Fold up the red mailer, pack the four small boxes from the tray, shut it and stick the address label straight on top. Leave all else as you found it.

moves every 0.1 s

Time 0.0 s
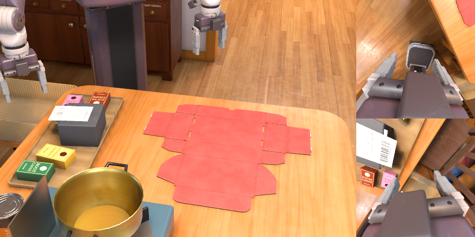C534 R387669531500600500413500451094e398560576 L524671610500600501413500451094e516548633

R500499501 L500499501
B501502498
B503509492
B507518484
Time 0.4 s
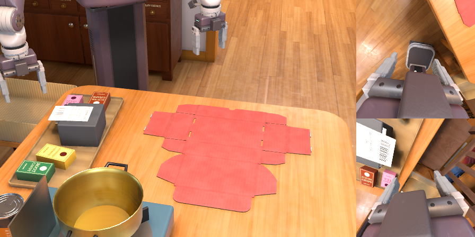C534 R387669532501600500412501453094e398560577 L524670609500600501412501452094e517548632

B511527476
B515535468
B519542462
B522549455
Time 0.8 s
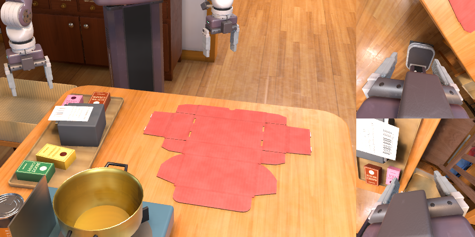C534 R390669540500600500408500461094e405560583 L534671603500600501408500461094e528548628

R500499501 B525554450
B526558446
B528562442
B529564441
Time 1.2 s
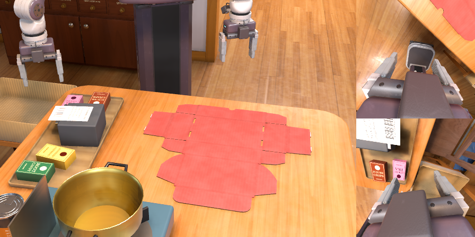C534 R396669553500600500403500477094e417560592 L548671592500600501403500476094e545548618

B530566440
R501499500 B530565440
B529563441
B527560444
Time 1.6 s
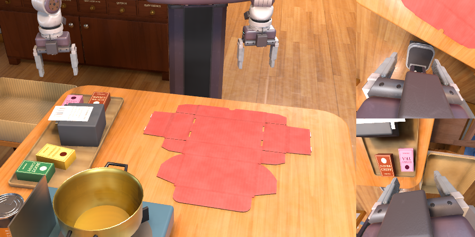C534 R403669564500600500400500492094e432560601 L560671579500600501400500492094e563548603

B525556448
B523551453
B520545458
B517539464
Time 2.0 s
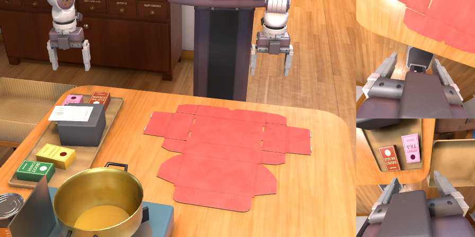C534 R412669573500600500400500506094e445560605 L569671565500600501400500506094e575548589

B514531471
B510524479
B506515487
hold
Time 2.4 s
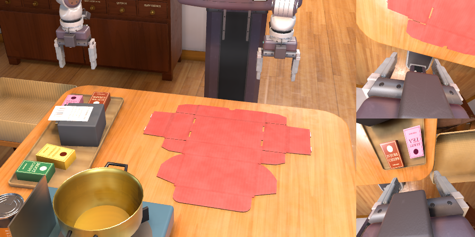C534 R416669576500600500401500513094e451560607 L573671558500600501401500513094e580548582

hold
hold
hold
hold
